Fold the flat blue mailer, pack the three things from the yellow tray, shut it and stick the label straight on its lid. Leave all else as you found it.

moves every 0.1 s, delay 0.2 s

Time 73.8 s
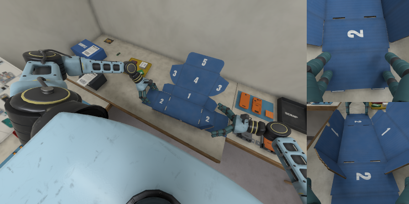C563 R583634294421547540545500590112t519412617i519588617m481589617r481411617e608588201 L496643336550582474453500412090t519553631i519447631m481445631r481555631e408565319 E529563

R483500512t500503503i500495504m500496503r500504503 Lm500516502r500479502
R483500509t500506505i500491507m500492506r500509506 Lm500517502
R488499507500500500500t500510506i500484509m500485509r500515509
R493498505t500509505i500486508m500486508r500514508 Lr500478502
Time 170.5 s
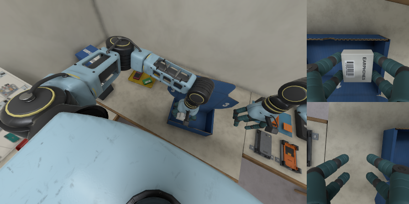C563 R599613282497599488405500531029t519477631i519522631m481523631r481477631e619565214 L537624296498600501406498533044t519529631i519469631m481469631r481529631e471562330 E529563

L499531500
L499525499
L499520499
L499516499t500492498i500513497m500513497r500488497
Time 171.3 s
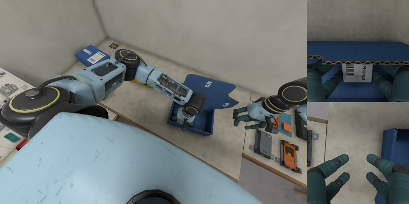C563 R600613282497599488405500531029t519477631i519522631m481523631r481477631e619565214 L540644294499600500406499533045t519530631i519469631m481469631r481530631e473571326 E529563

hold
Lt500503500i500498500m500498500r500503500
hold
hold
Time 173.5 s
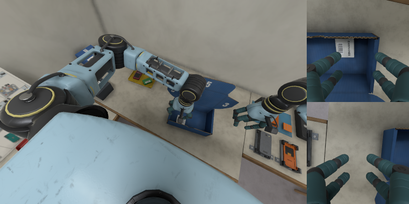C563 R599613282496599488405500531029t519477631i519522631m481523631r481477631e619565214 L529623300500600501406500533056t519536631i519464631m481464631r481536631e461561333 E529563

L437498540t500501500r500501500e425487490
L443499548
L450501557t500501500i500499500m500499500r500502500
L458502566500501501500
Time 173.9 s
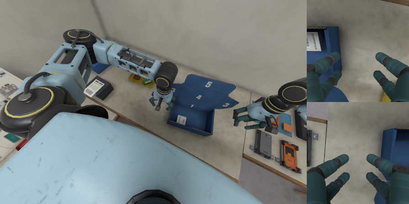C563 R600613282497599488405500531029t519477631i519522631m481523631r481477631e619565214 L508621312501600500406501533058t519537631i519463631m481463631r481537631e435557333 E529563

L464503571t500501500i500498500m500499500
L468503574m500499500
L469503575t500502500m500498500r500501500
L470503576
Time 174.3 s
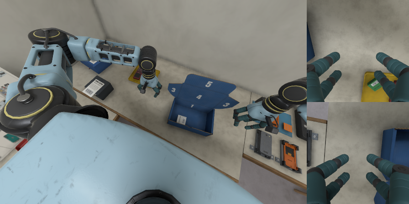C563 R600613282497599488405500531029t519477631i519522631m481523631r481477631e619565214 L494621333500600500406500534060t519538631i519462631m481462631r481538631e418554327 E529563

L469503575501501500500i500499500r500502500e503497502
L470503575
L470504574i500499500m500499500
L473508566
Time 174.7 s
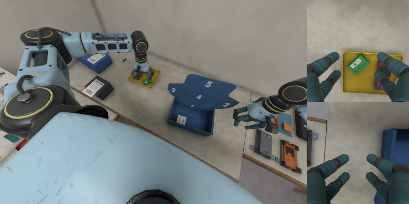C563 R600613282497599488405500531029t519477631i519522631m481523631r481477631e619565214 L485622355500600499406500534063t519540631i519461631m481461631r481539631e416553326 E529563

L477512555
L485517535
L492519517
L497514505
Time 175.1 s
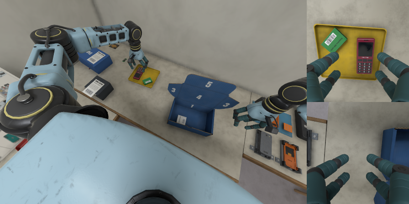C563 R600613282497599488405500531029t519477631i519522631m481523631r481477631e619565214 L475625381501600499406501535064t519540631i519460631m481460631r481540631e422554329 E529563

hold
hold
hold
L500506499t500499500m500501500r500499500
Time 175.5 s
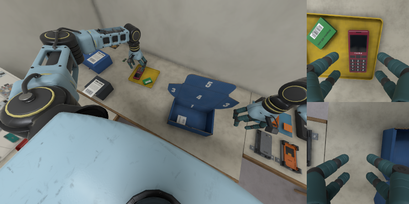C563 R600613282497599488405500531029t519477631i519522631m481523631r481477631e619565214 L473630386500600500406500535064t519540631i519460631m481460631r481540631e424556329 E529563

L500513499i500501500
L500522498500501500500t500495500i500507500m500507500r500493500
L500526498t500499500i500501500m500501500r500499500
L500525498t500495500i500507500m500507500r500493500
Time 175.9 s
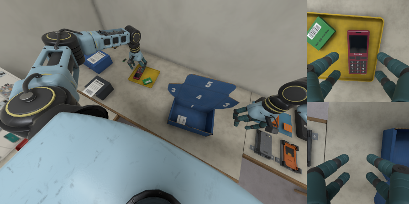C563 R600613282497599488405500531029t519477631i519522631m481523631r481477631e619565214 L473632386500600500406500535063t519539631i519460631m481460631r481540631e425557330 E529563

L500522499t500501500i500499500m500499500r500501500
L500517499
L500514499t500495500i500505500m500505500r500495500
L499509499t500495500i500505500m500505500r500495500
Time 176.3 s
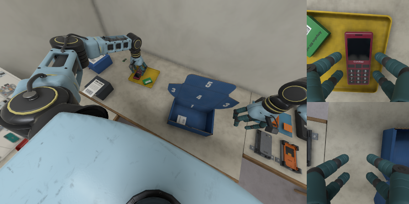C563 R600613282497599488405500531029t519477631i519522631m481523631r481477631e619565214 L473641386500600500407500536055t519536631i519465631m481465631r481536631e427560330 E529563

Lt500495500m500505500r500495500
L498501499t500495500i500505500m500505500r500495500
Lt500495500i500505500m500505500r500495500
L499499499t500499500i500503500m500503500r500497500
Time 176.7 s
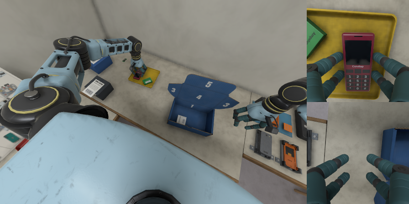C563 R600613282497599488405500531029t519477631i519522631m481523631r481477631e619565214 L473644386500600500407500536048t519532631i519468631m481468631r481532631e428562330 E529563

Lt500495499i500510498m500510498r500491498
Lt500491498i500516496m500517496r500485496
Lt500489498i500518496m500518496r500483496
Li500517496m500517496
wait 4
L501498499
hold
hold
L500499498
Le503497502
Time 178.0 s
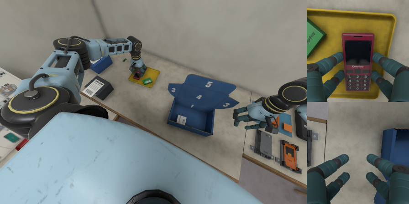C563 R600613282497599488405500531029t519477631i519522631m481523631r481477631e619565214 L473644386500600500407500536044t519530631i519470631m481470631r481530631e428562330 E529563

hold
L499495499
L499488499
L500477498
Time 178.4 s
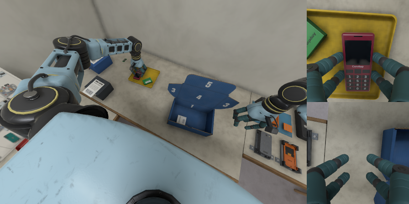C563 R600613282497599488405500531029t519477631i519522631m481523631r481477631e619565214 L473644386500600500407500536044t519530631i519470631m481470631r481530631e428561330 E529563

L501466494
L506462483
L512465467
L518474452
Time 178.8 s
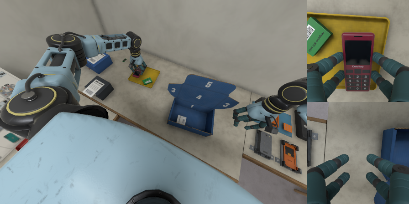C563 R600613282497599488405500531029t519477631i519522631m481523631r481477631e619565214 L473636385500600500407500536044t519530631i519470631m481470631r481530631e426559329 E529563

L522482441500499500500
L524488436
L524490434499499500500e492496496
L524491434e498497499
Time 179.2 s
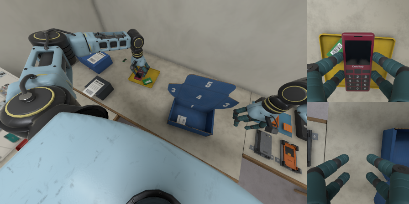C563 R600613282497599488405500531029t519477631i519522631m481523631r481477631e619565214 L478628372500600501407500536044t519530631i519470631m481470631r481530631e419555327 E529563

L524491434e501496501
L524492433
L524492433499499500500
L525492434
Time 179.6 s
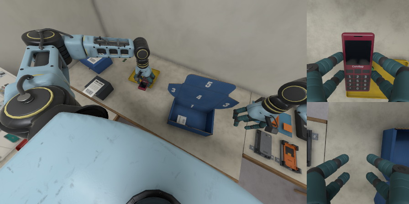C563 R600613282497599488405500531029t519477631i519522631m481523631r481477631e619565214 L488625347500600501406499535044t519530631i519470631m481470631r481530631e416554326 E529563

L528492435
L533492439
L541493445
L550495454
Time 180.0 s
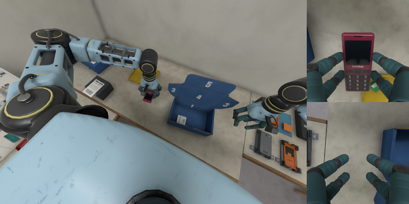C563 R600613282497599488405500531029t519477631i519522631m481523631r481477631e619565214 L497622326500600501406499534044t519530631i519470631m481470631r481530631e420554328 E529563

L558497463e568507514
L563498470e573506508
L565498474e574505501
L565499476e570505495
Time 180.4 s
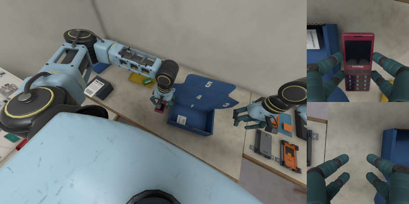C563 R600613282497599488405501531029t519477631i519522631m481523631r481477631e619565214 L514621311499600501406499534044t519530631i519470631m481470631r481530631e439557334 E529563

L566499477
L566499478
L566499479
L560505480
